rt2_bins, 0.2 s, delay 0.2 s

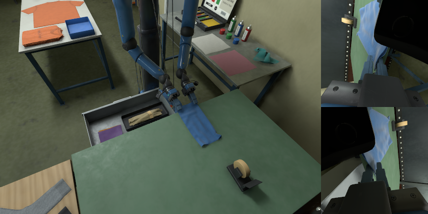R 523 -68 173, 93 3 -38, 38 -5 92, 12. L 522 51 173, 93 -2 -38, -38 -5 -92, 13. Base. Camera 1065 -464 1007, -56 27 -78, 42 91 2

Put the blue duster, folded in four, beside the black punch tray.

0 130 128 129 128 128 128 235 129 128 128 128 128 128 221 128 128 128
